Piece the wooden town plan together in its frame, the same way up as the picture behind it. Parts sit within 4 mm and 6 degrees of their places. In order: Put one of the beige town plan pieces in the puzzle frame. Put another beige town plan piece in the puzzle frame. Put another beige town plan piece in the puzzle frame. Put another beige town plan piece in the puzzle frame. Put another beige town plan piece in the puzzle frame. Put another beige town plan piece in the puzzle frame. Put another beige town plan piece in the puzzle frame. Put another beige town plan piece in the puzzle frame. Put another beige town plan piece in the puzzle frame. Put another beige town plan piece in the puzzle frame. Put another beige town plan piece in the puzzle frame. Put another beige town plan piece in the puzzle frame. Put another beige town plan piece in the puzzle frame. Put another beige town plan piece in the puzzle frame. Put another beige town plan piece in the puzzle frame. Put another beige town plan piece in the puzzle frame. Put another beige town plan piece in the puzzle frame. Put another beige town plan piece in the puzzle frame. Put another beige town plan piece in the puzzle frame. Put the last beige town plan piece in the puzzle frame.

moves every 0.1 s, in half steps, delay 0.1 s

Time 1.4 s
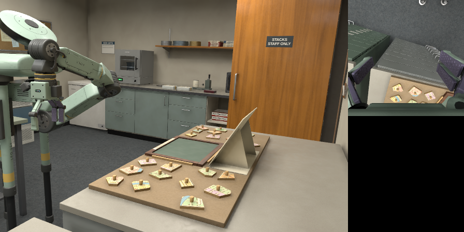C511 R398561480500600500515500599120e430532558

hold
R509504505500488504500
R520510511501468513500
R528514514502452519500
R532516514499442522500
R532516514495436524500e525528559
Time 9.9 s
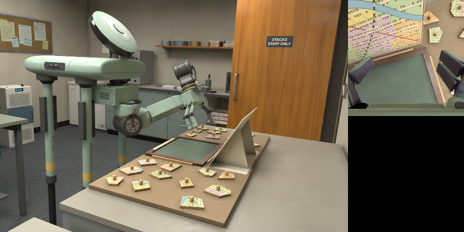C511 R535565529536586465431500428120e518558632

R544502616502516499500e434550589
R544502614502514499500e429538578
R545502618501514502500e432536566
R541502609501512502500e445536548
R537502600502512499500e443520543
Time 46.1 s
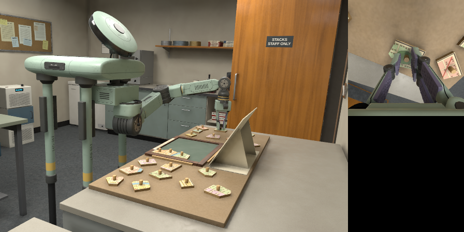C511 R572592642500600500400500498021e486553656

R501500502500500500479
hold
R500500500
hold
hold
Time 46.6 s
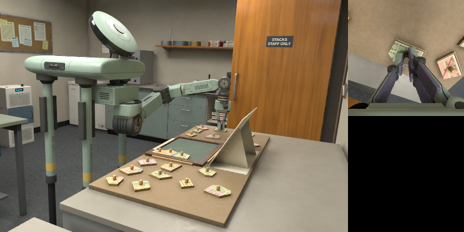C511 R573592642500600500400500498009e486553656

hold
hold
hold
hold
hold
R500484500
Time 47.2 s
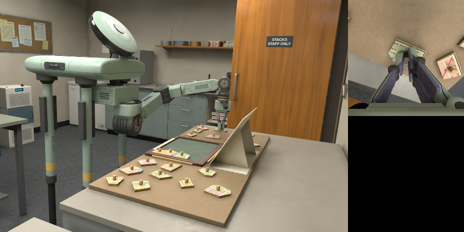C511 R573592642500600500400500498008e486553656

R498466496500498500500
R490454474500490500500
R480452445500482500500
R470466419500476500500
R462484403500472500500
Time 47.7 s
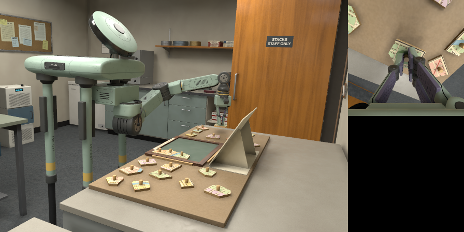C511 R570583636500600500400500490008e485547654

R458496394500466500500
R459498391498464501500e501484493
R458500389496462502500e514496491
R458502389498458501500e523504489
R458502389498456501500e532506484
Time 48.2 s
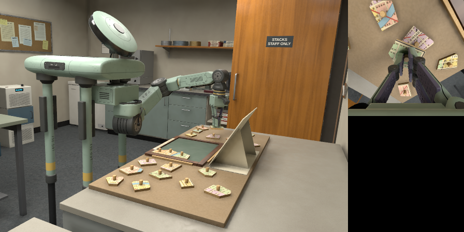C511 R560581607501600501408501460008e485542653

R458500389498458501500e537502480
R457500387498456501500e543500475
R458500389498454501500e545490465
R459500391498456501500e550494461
R458500389498456501500e546484453
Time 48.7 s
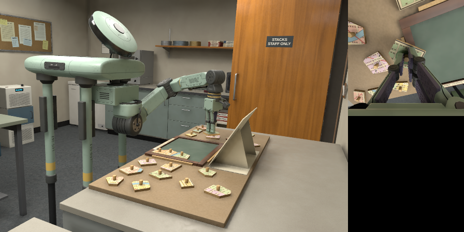C511 R548581574500600501436501423008e498541644

R457500387498456501500e554486445
R458500389498458501500e557490439
R460500388498460501500e561498433
R458500389498462501500e563502423
R459500391499464498500e559500419
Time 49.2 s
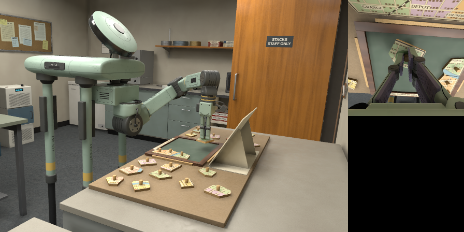C511 R537581544500600501470501405008e514538626

R460502393499466498500e559508410
R463510400498472501500e546504416
R469520417498478501500e534506428
R480528450498486501500e531528454
R494532483e522534485
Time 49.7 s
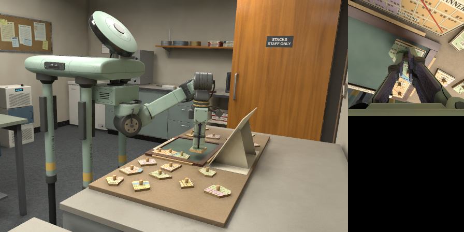C511 R528584519500600501494501400008e524539608

R499522498e510520502
hold
hold
hold
hold
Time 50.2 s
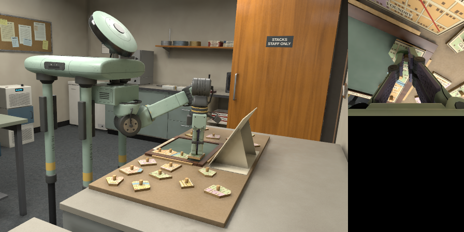C511 R527588517500600500496500400008e527544606

R501502502500502500500
R501506502500504500500
R503506501
R502506499
R500506500
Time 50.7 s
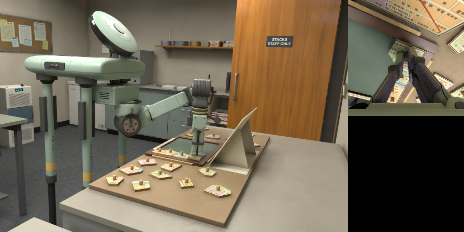C511 R527589517499600500495500400008e527544606

R500506500
R499506498
R496508495
R497508495
R498504496
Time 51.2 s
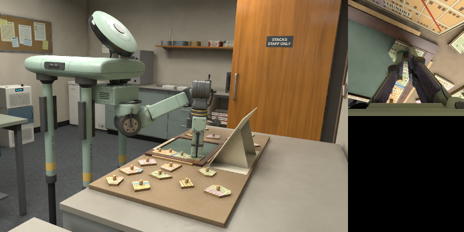C511 R526591517499600500495500400008e528545606

hold
R500502500
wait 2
R498502501500502500500
hold
R498502501500502500500
